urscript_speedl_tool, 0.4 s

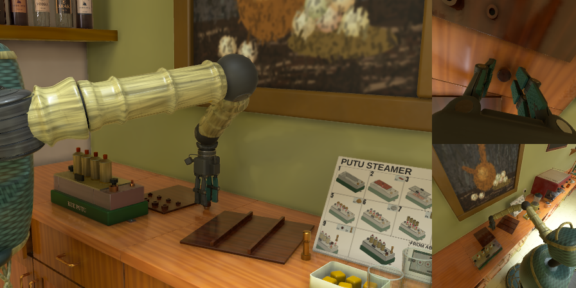R -30 496 1599, -1 100 0, 68 1 74, 43. Base. Camera 536, 0 19 98, 100 -1 0

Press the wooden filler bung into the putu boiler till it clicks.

speedl(in_tool([-0.001, 0.001, 0.019, 0.00, 0.00, 0.00]), a=5)
rq_move(156)
set_base([0.000, 0.000, 0.000])
